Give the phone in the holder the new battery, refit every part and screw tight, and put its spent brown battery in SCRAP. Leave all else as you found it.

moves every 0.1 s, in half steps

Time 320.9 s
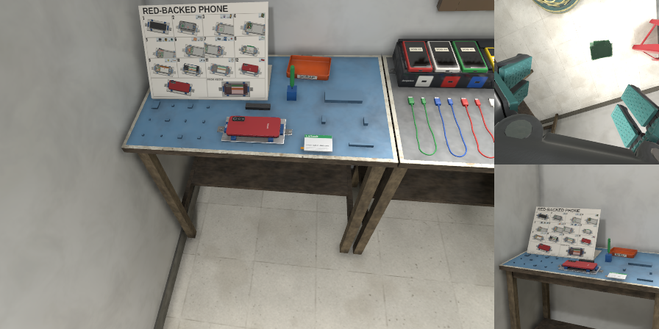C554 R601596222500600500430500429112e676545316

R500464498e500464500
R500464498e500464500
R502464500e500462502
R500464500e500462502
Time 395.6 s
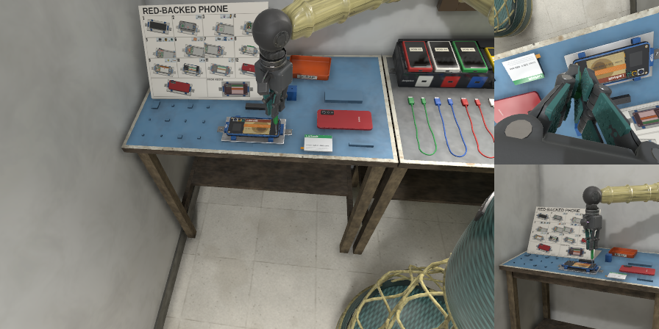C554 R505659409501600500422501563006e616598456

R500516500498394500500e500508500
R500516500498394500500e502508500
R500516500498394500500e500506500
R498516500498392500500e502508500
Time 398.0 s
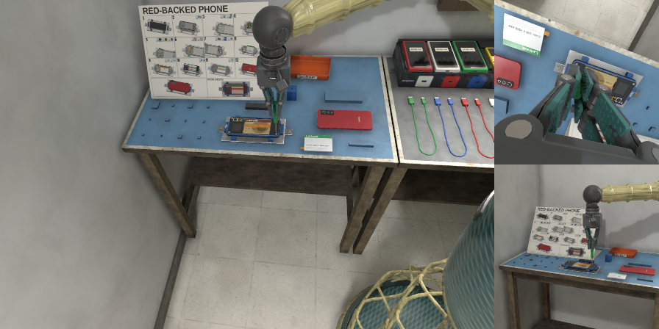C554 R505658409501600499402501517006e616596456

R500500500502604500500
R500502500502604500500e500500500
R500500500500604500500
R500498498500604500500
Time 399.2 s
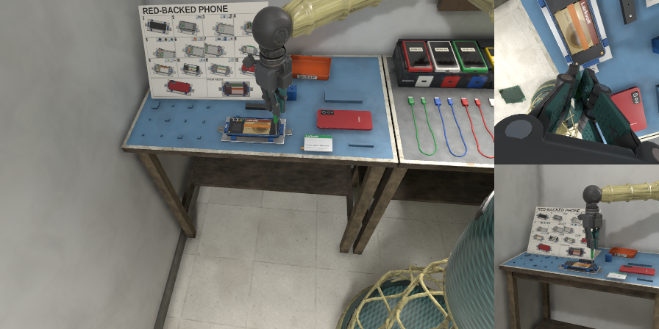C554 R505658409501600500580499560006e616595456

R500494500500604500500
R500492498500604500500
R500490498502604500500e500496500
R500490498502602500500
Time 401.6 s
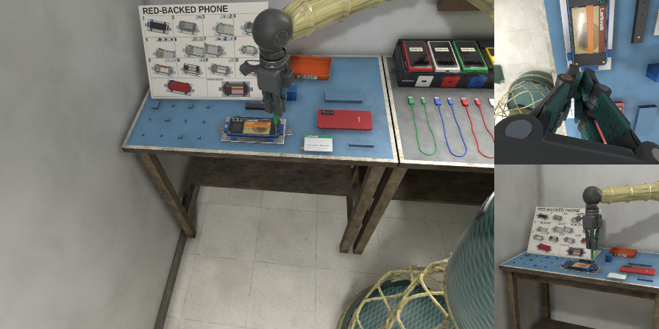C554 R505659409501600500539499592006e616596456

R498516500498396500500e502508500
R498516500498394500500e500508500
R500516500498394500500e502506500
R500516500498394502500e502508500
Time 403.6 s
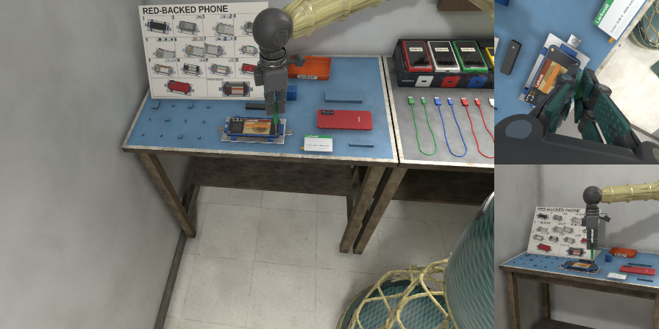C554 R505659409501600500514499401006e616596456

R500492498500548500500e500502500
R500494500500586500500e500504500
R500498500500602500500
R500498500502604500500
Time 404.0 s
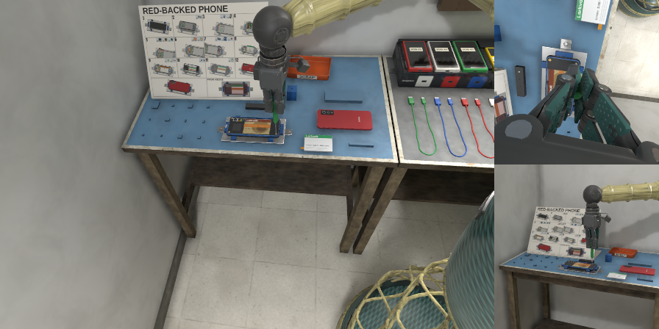C554 R505658409501600499464499407006e616595456

R500500498502604500500e500500500
R500500498500604500500
R500500500500604500500
R500498502500604500500e500500500
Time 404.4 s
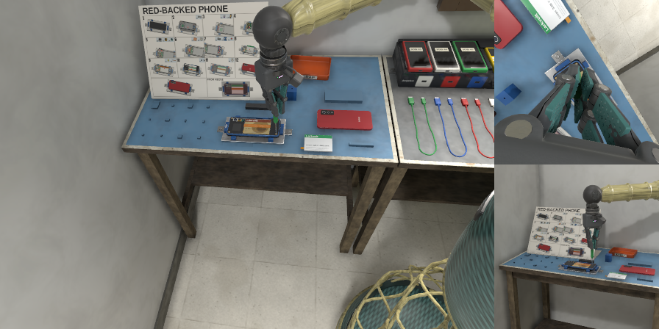C554 R505658409501600500409500458006e616594456

R500500498500604500500
R500502498500604500500
R500500500502604500500e500502500
R500500500502604500500
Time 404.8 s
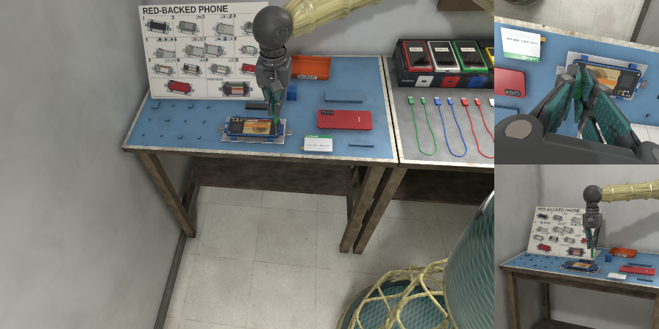C554 R505658409501600500406501534006e616595456

R500500498500604500500
R498498498500604500500e500494500
R500500500500604500500
R500500500500604500500e500502500
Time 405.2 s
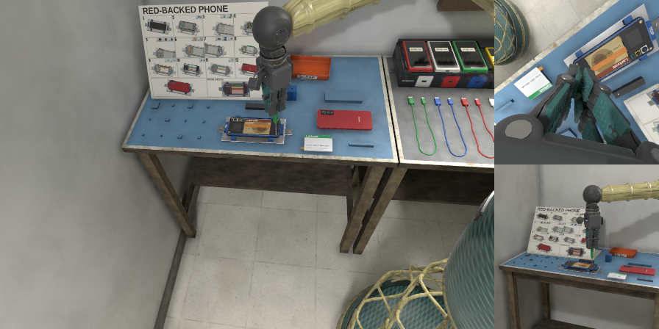C554 R505658409501600500448501585006e616594456

R500498500500604500500
R500500498502604500500e500498500
R500500498502604500500
R500500498502604500500e500498500
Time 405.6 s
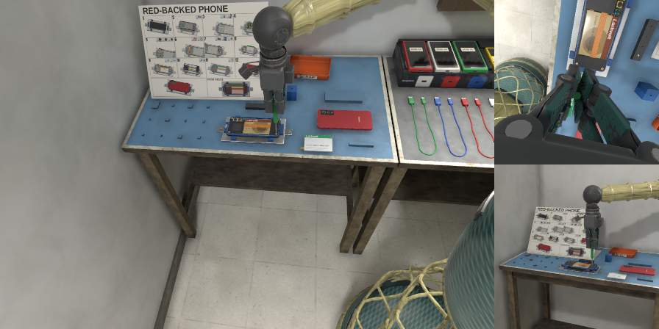C554 R505658409501600500531500595006e616594456

R500498500500606500500
R500500500500606500500e500502500
R498498500500604500500
R498496498502604500500
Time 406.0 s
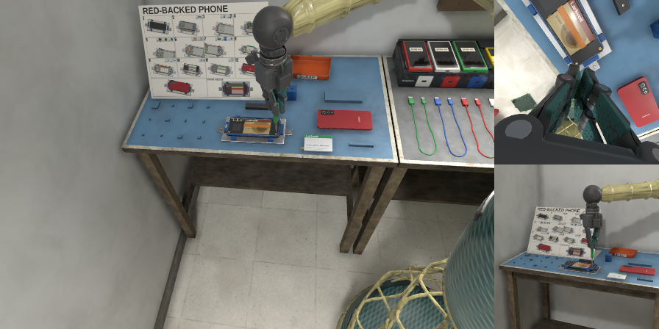C554 R505658409501600499589499546006e616593456

R500492500502604500500e500494500
R500490498500604500500e500500500
R500492500500604500500e500498500
R500494500500578500500
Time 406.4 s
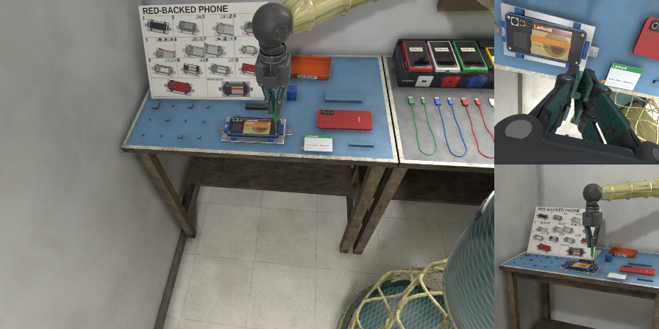C554 R505656409501600499596499471006e616592456

R500496498500536500500
R500498498
hold
hold
R500506500
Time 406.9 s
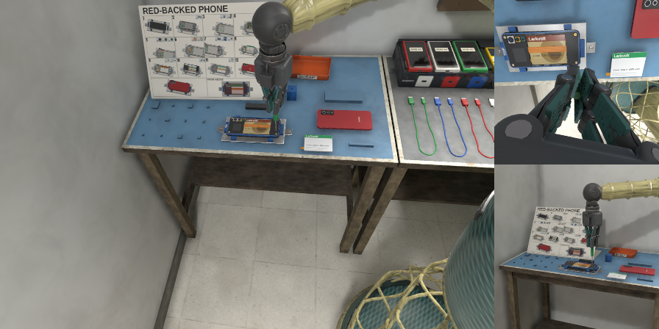C554 R505656409501600499590499456006e616592456

R500516500
R498524500
R498524500
R500518500500474500500
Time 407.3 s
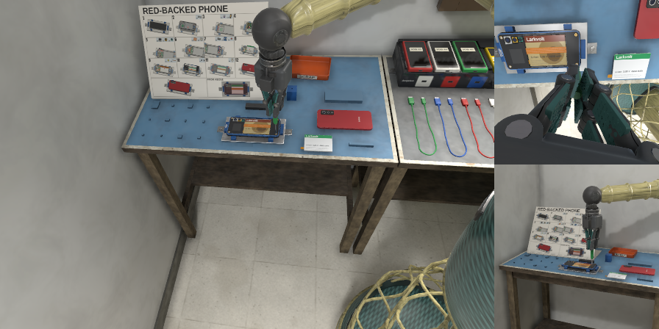C554 R505659409501600499590499456006e616593456

R500516500500434500500e500510500
R500516500500406500500e500512500
R500516500500398500500e500512500
R500516502500396500500e506508503
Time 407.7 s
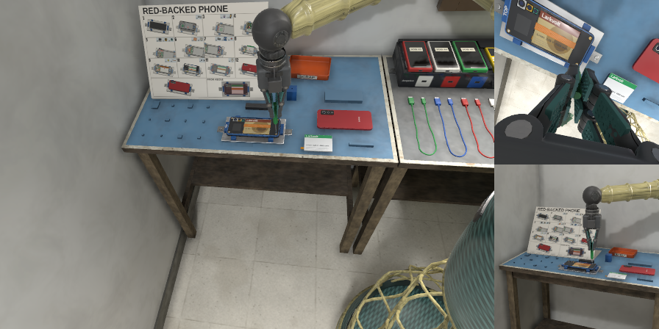C554 R505659409501600500599499514006e615593456

R500516502498396500500e504512502
R500516502498396500500e502510500
R500516500500396500500e500506500
R500516500500396502500e500512500
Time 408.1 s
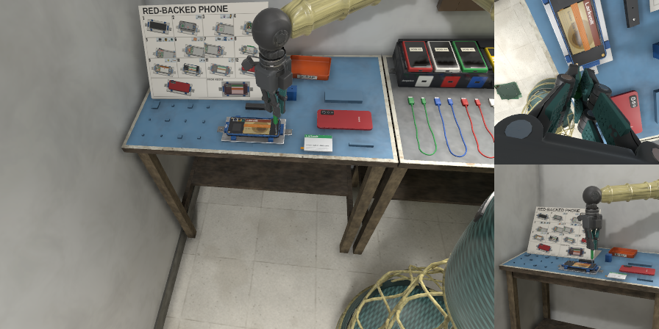C554 R505659409501600500562500578006e616594456

R500516502500396500500e500506500
R498516502498396500500e500506500
R498516500500396500500e500508500
R500516500500396502500e500512500
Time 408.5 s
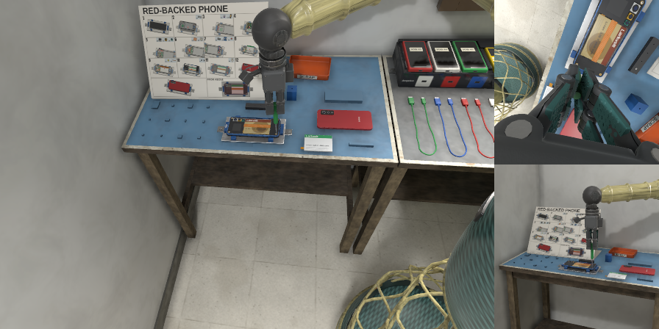C554 R505659409501600500500500600006e615594456

R500516500500396502500
R500516502498396500500
R498516502498396500500e500508500
R498516500498396500500e500512500
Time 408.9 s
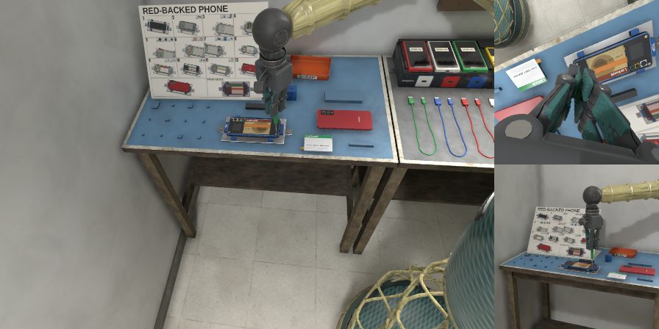C554 R505659409501600500425501566006e616594456

R498516500498396500500e500510500
R500516500498396502500e504510502
R500514500498396502500e508508503
R500512500498396502500e502506500
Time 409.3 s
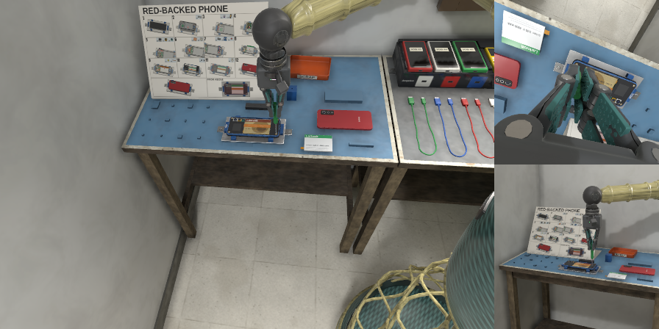C554 R505659409501600500400501496006e616594456

R500510500500396500500e500510500
R498510500500396500500e498510500
R498510500500396500500
R500510500498398500500
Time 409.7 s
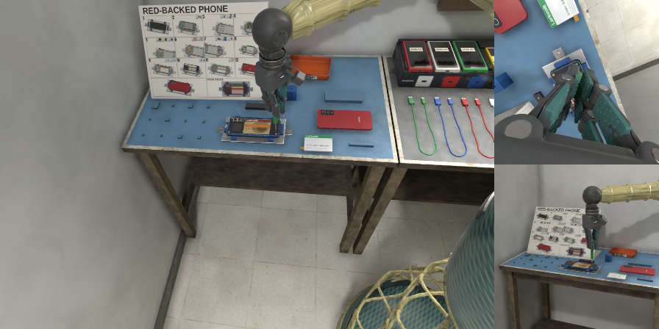C554 R505659409501600500431501428006e616595456

R500504500498412500500
R500488500500450500500e502498500
R500478498
R500480498500498500500
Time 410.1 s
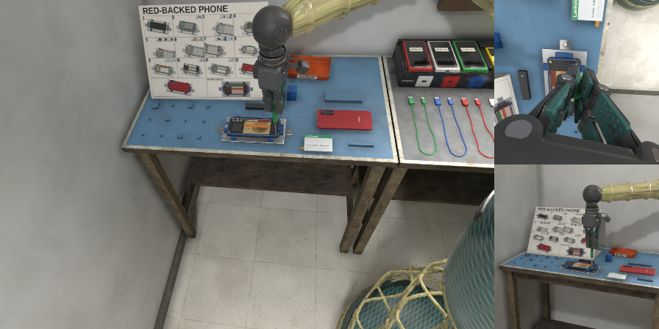C554 R505657409501600500464500407006e616594456

hold
hold
hold
hold
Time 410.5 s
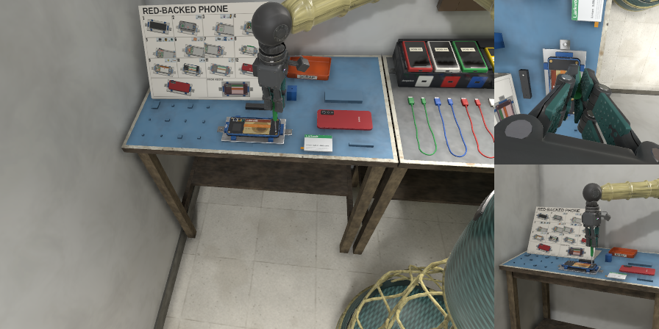C554 R505656409501600500464500407006e616593456

R500496504500518500500
R497494512500540500500
R491496527500566500500
R486500541500586500500e500502500
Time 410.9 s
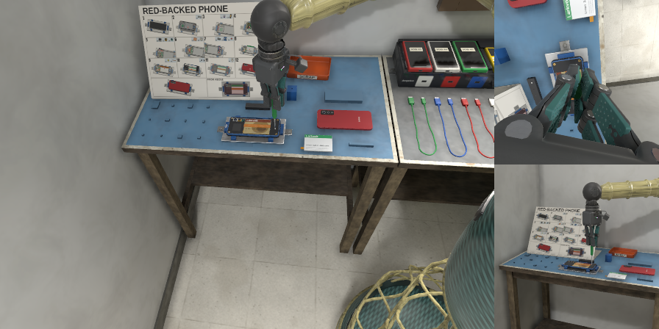C554 R504655412501600499440500420006e616592456

R484504547500600500500e500504500
R483506551502606500500e500502500
R483504551502608500500e500500500
R483504551502608500500
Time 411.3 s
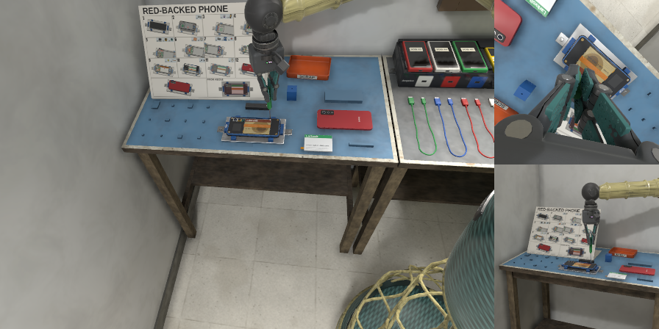C554 R501656423501600499401501484006e616593456

R483504551502608500500e500500500
R483502551502608500500e500502500
R483504553502608500500e498504500
R483504551502606500500
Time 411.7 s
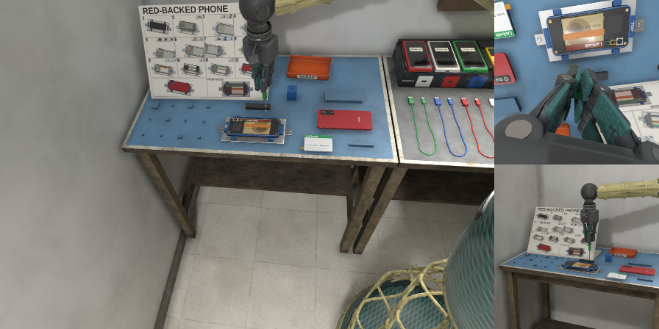C554 R497657435501600499420501560006e615593456

R483504549502604500500
R486506543502596500500
R489506533502570502500
R492510519502544502500e496510498
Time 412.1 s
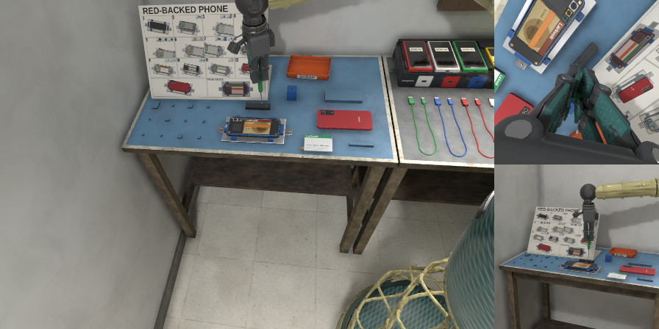C554 R494659444501600499475501597006e614592455

R497508508502522500500
hold
hold
hold
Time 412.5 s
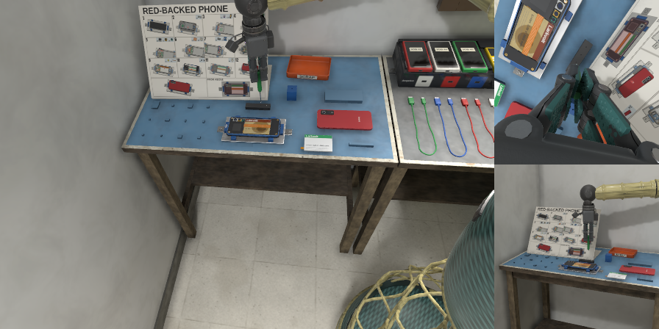C554 R494659445501600500485500599006e614594455

hold
hold
R498508498
R496514498
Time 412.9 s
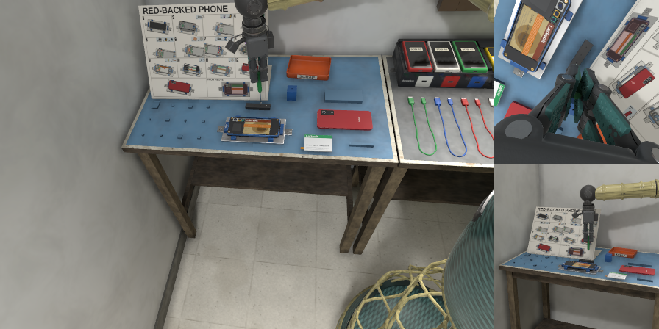C554 R494660445501600500485500599006e614594455

R496514498
R498508500
R500506498
R500506498e500510500
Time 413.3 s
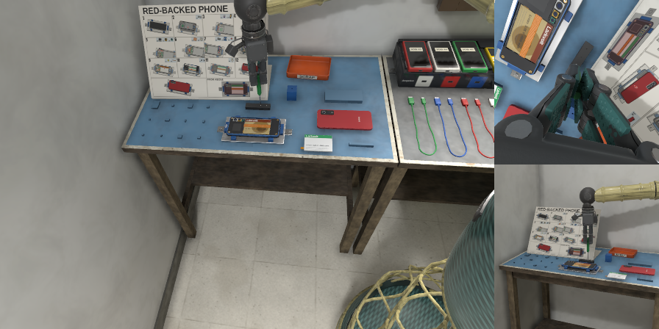C554 R493663445501600500484500599006e613595455

hold
R500504500
hold
hold
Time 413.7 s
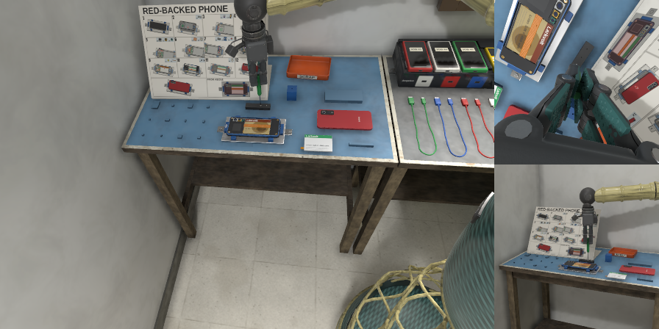C554 R493663445501600500484500599006e613596455

R499502494500502500500
R497496486500508500500
R498484480500528500500
R496470478500552500500
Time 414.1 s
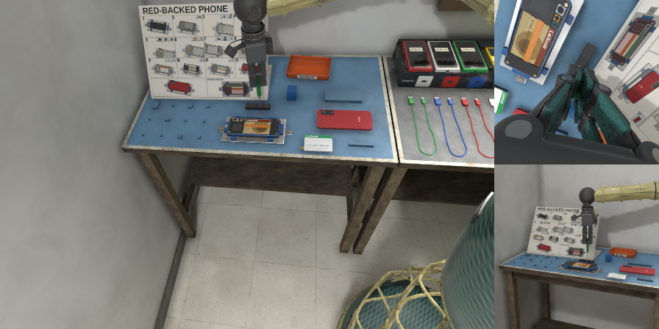C554 R493662442501600500494500600006e613595455

R491466471500576500500
R483470464500590500500e479484492
R472480459500596500500e471492489
R462490454500598500500e455494484
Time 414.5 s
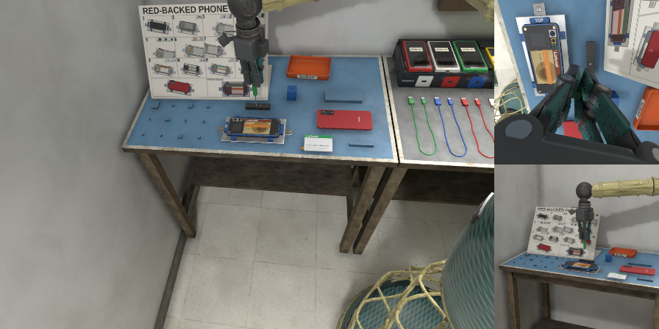C554 R489656436501600500553500585006e608591453

R456498452500598500500e453494482
R456500454502598500500e450494479
R456498454502598500500
R456498454500598502500
